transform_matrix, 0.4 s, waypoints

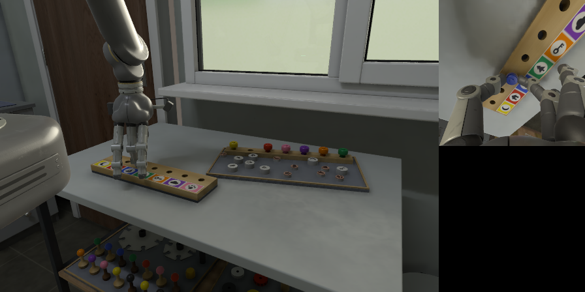R 535 63 49, 0 0 -100, -96 -28 0, 21, tips 0 -23 176, 30 99 175, 0 21 178, -30 99 175. Base. Camera -116 -360 351, 90 27 -35, 28 -96 -2
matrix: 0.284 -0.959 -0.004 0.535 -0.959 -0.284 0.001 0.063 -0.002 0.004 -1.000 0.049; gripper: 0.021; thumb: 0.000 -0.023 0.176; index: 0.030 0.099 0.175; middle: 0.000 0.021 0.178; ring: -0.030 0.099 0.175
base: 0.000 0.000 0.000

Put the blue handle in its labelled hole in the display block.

matrix: 0.284 -0.959 -0.005 0.536 -0.959 -0.284 0.001 0.063 -0.002 0.004 -1.000 0.048; gripper: 0.029; thumb: 0.000 -0.027 0.176; index: 0.030 0.100 0.175; middle: 0.000 0.026 0.178; ring: -0.030 0.100 0.175
